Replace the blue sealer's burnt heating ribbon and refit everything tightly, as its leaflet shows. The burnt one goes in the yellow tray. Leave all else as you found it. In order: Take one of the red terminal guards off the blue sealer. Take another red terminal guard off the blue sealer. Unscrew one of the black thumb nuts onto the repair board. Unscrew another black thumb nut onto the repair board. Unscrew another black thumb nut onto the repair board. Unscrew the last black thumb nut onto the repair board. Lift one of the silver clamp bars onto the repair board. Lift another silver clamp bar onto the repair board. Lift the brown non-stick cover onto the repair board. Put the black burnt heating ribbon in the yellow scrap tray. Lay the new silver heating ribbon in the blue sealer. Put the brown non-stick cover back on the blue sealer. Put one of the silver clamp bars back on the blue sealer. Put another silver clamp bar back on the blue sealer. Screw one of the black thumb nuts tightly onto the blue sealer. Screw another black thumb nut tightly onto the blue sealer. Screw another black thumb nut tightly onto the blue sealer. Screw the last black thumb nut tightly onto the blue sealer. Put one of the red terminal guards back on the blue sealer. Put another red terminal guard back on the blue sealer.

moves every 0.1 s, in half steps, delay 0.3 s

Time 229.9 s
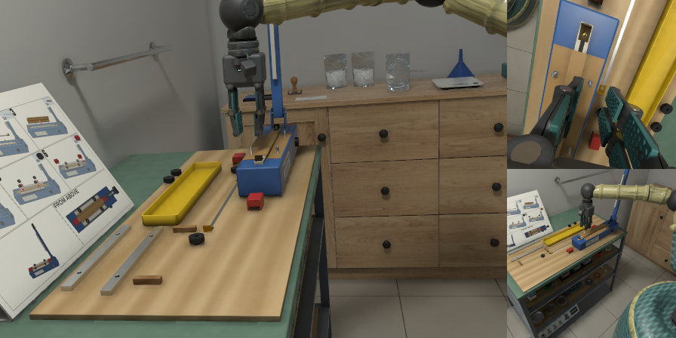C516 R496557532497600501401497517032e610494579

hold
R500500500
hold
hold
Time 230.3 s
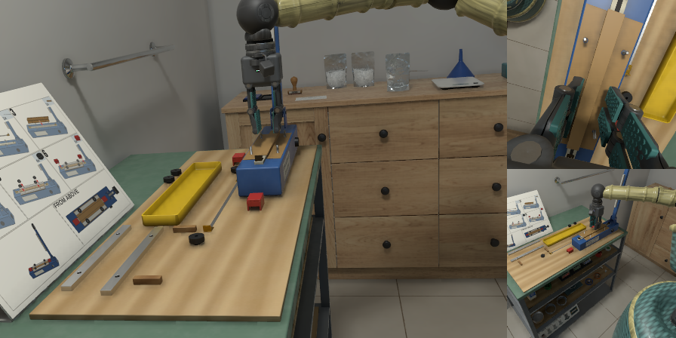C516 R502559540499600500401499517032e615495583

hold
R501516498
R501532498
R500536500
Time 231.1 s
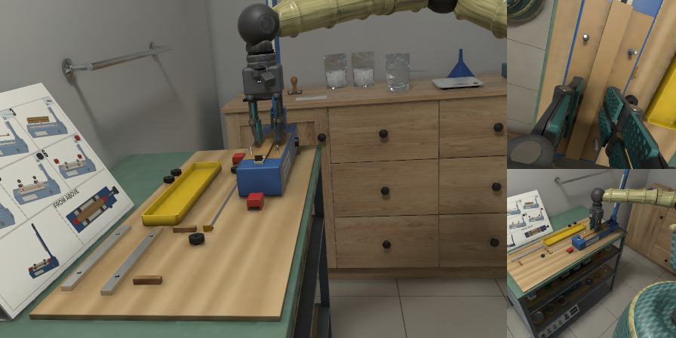C516 R502566541500600500401500517032e614497584

R501500498500500500485
hold
hold
hold
hold
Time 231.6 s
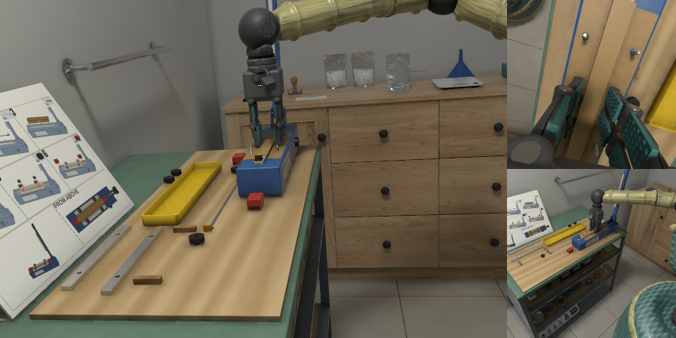C516 R502567541500600500401500517031e614498584

R500500500500500500492
hold
hold
R500484500
R500470500
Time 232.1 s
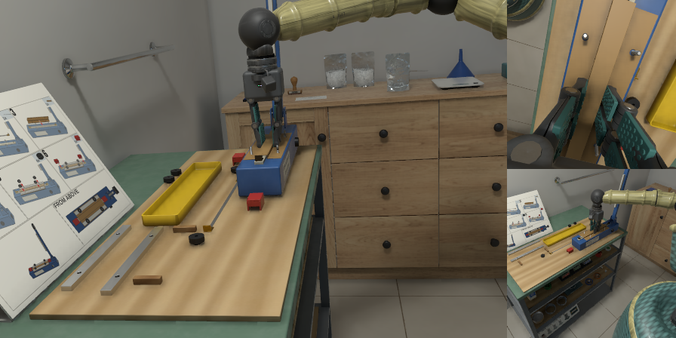C516 R502567541500600501401500517022e614498584

R499456497
R499452488
R494458451
R489470412
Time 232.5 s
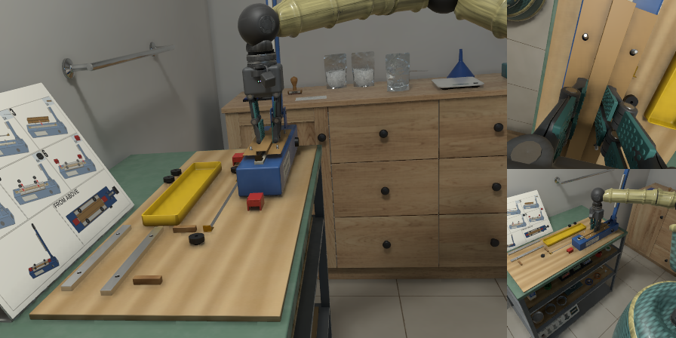C516 R502562541500600500401500517022e615496583

R485486389
R485496380
R487498381
R485498380
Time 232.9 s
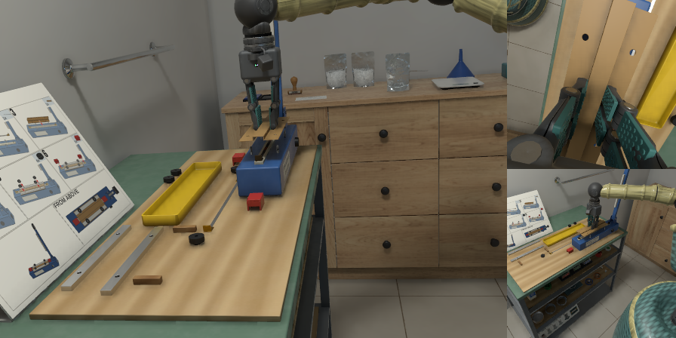C516 R501555531500600501401500517022e611491579

R485500380
R485500380
R485500380
R487500381
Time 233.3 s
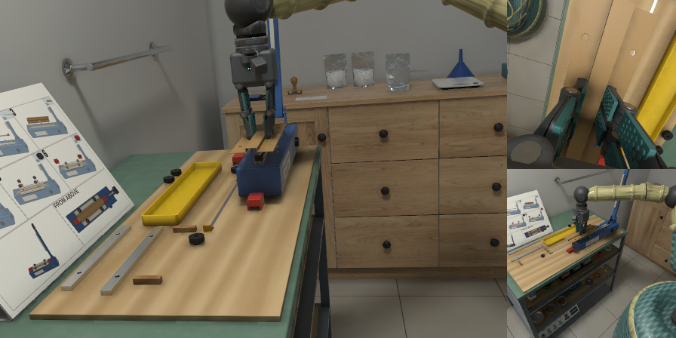C516 R498554505500600501401500517022e600487568

R487502381
R485502380
R486510383
R486520388
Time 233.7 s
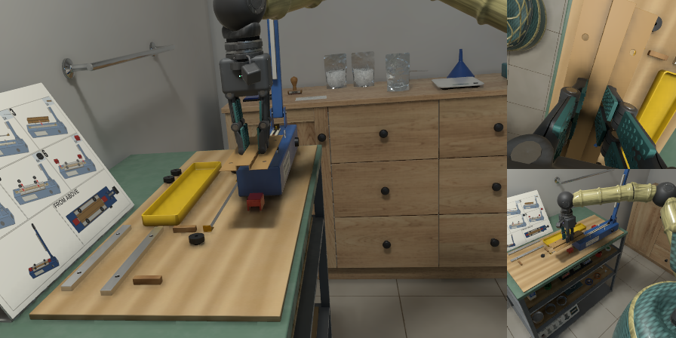C516 R494554475500600501401500517022e585483549

R488530405
R491542425
R494560451
R497574476
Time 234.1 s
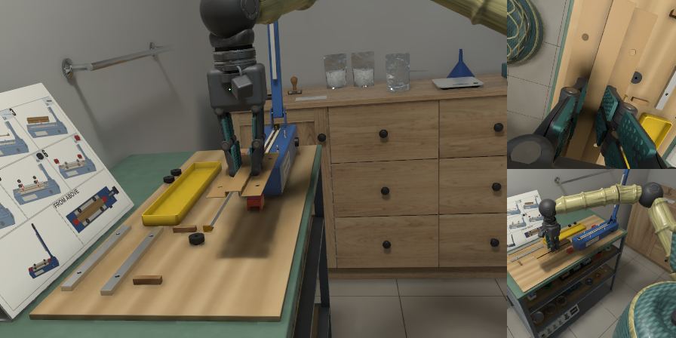C516 R491557452500600501401500517022e576483536

R500578491
R500574500
R500554500
R500534500
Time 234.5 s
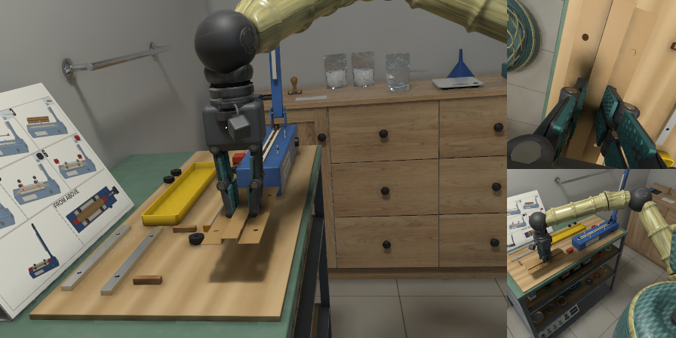C516 R490572440500600501401500517022e568490528

R502516501
hold
hold
hold
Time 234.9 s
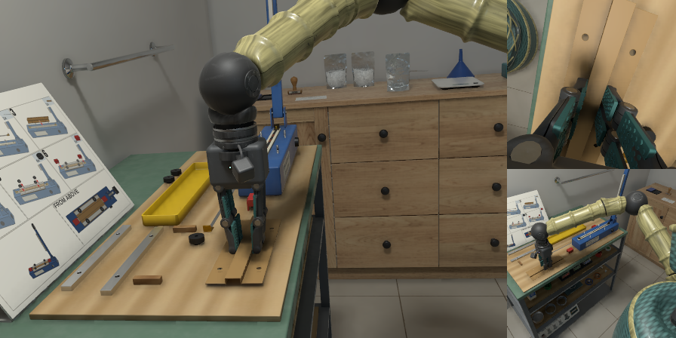C516 R490582440500600500401500517022e566493528

R500500500500500500510
hold
hold
hold
hold
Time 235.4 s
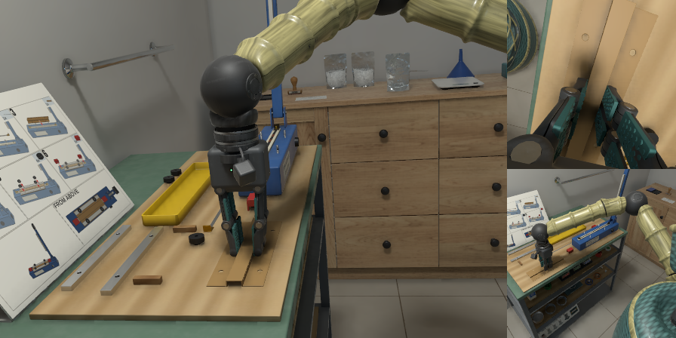C516 R490582440500600500401500517032e566493528

hold
R500484509
R501468523
R505458546
R509460564500500500492
R507464575
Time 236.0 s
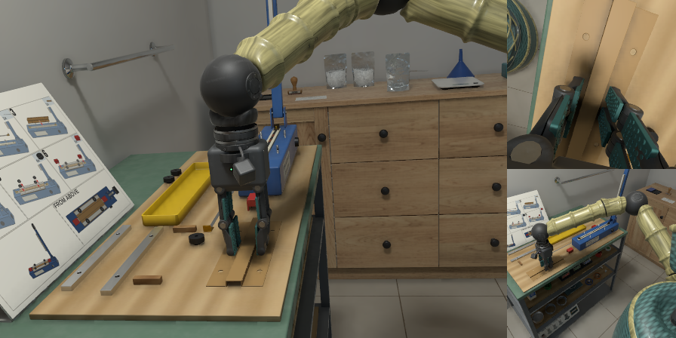C516 R490580441500600500401499517032e567492530

R508470577
R508474577
R508476577
R507476579
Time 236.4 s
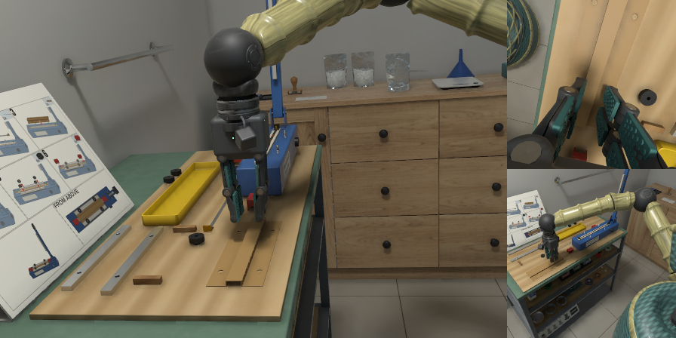C516 R491572456499600500401499517024e575489542

R507476579
R507476579
R508476577
R510476578
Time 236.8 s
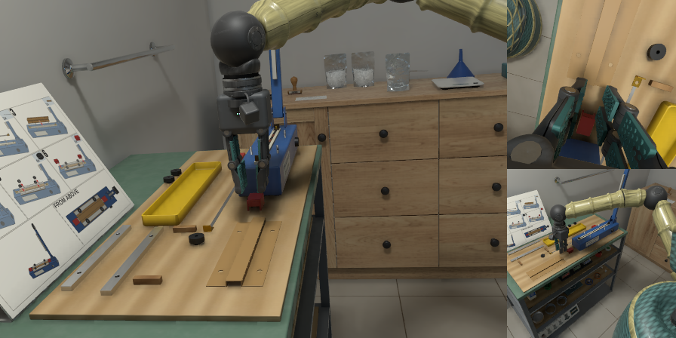C516 R493566473499600500401499517024e584488553

R508476577
R507474579
R506476576
R507480563
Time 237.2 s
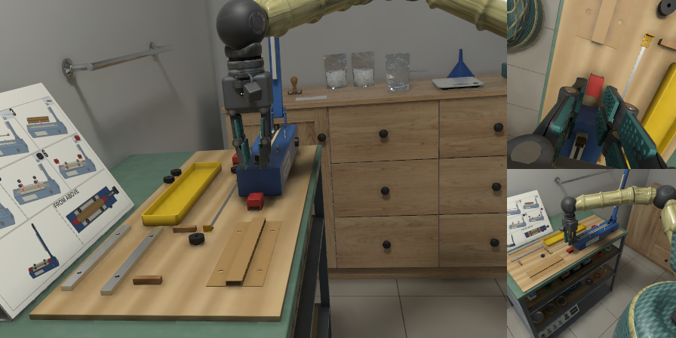C516 R495562489499600500401499517024e591488560

R504486543
R502492522
R502498505
hold
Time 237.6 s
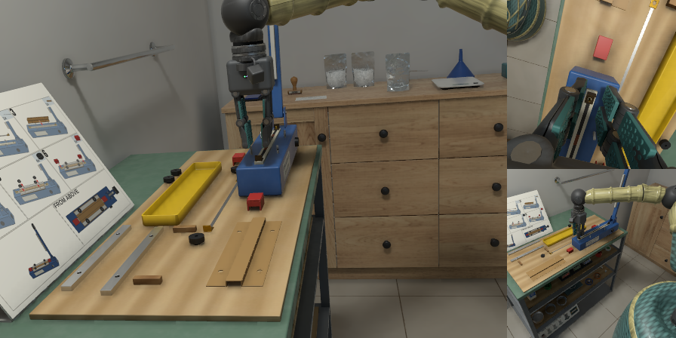C516 R496556506499600500401499517024e600488569

hold
R500512500
R498526499
R498534499
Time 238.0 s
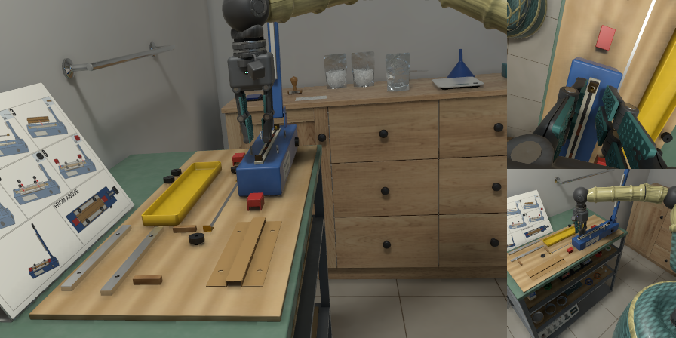C516 R497556508500600500401500517024e600488569

R500534500
R500528500
R500520500
R501512498
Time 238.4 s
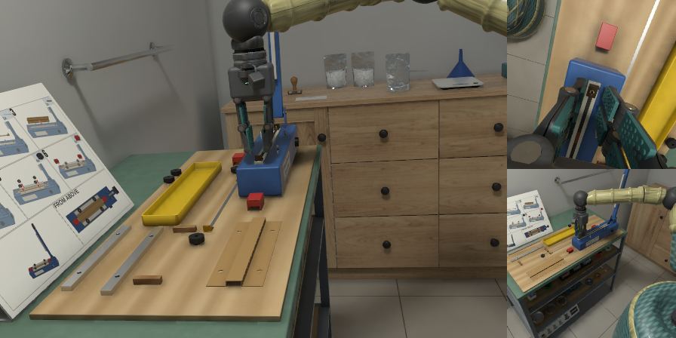C516 R497563508500600500401500517024e599491570

hold
hold
R500498500500500500485
hold
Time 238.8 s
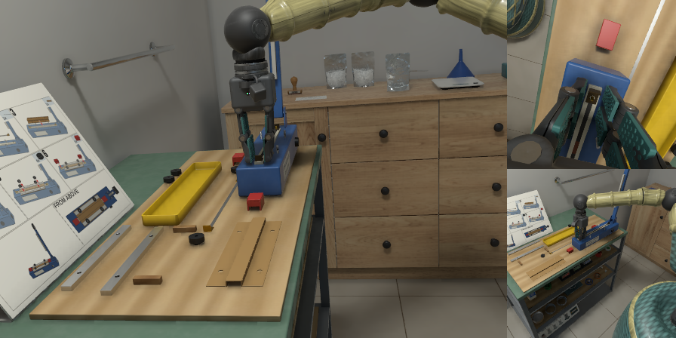C516 R497566508500600501401500517024e599492570

hold
hold
hold
R500500500500500500495
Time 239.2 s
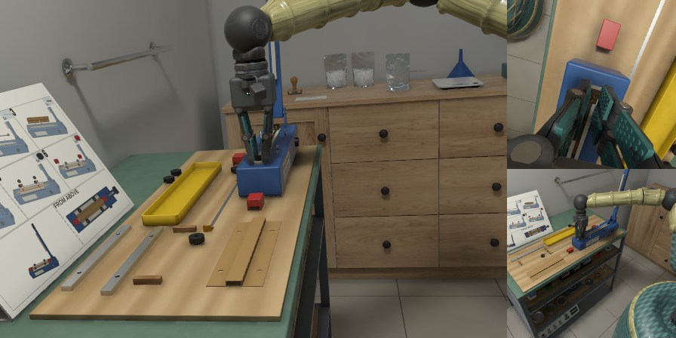C516 R497565508500600500401500517013e599492570

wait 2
R500486500
R501472498
R499456497
R493446496
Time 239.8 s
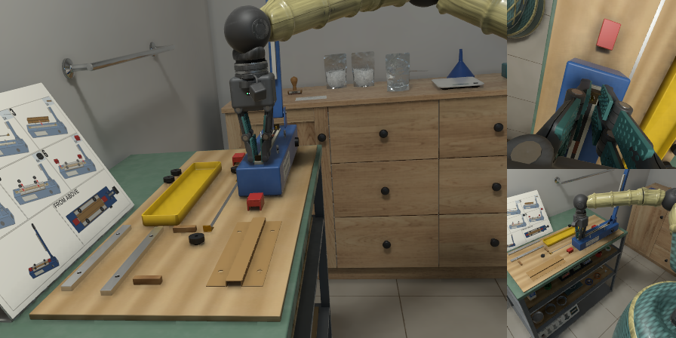C516 R497566508500600501401500517013e599492570

R465448481
R432460461
R410478447
R403490443
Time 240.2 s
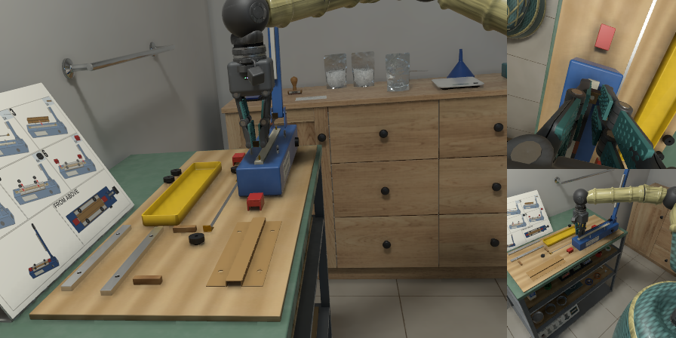C516 R495555508499600500401499517013e598488567

R401498444
R401502444
R402510445
R411520450
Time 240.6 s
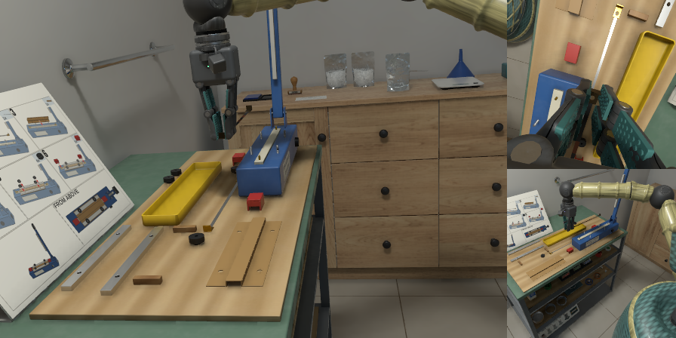C516 R478551498501600500401501517013e585488554

R434540462
R459558475501502503500
R481572490
R494576499
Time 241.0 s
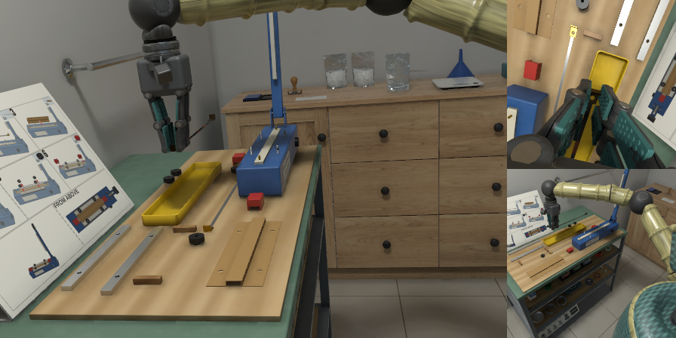C516 R458553486501600500401501517013e568495534

R499566502
R501548503
R503524499
hold
